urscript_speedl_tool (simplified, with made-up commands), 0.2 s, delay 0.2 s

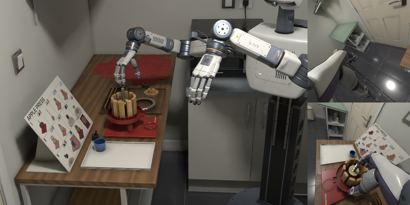R -143 813 1825, 17 96 -22, -72 -3 -69, 83, tips 15 -2 125, 21 94 126, 4 99 126, -13 98 122, -28 93 108. L 139 642 1300, 0 100 0, 59 0 81, 96, tips 15 12 123, 21 -106 124, 4 -106 125, -13 -107 122, -28 -104 102. Base. Camera 1059, -2 46 89, 100 4 0

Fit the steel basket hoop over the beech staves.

right: speedl(in_tool([-0.087, -0.163, 0.114, -0.11, -0.22, 0.26]), a=5)
right: rq_move(114)
right: set_thumb([0.000, 0.032, 0.000])
right: set_index([0.000, -0.028, -0.001])
right: set_middle([0.000, -0.034, 0.000])
right: set_ring([0.000, -0.030, -0.001])
right: set_little([0.002, -0.031, 0.003])
left: speedl(in_tool([0.000, 0.000, 0.000, 0.00, 0.00, 0.00]), a=5)
left: rq_move(0)
left: set_thumb([0.000, 0.000, 0.000])
left: set_index([0.000, 0.000, 0.000])
left: set_middle([0.000, 0.000, 0.000])
left: set_ring([0.000, 0.000, 0.000])
left: set_little([0.000, 0.000, 0.000])
set_base([0.000, 0.000, 0.00])
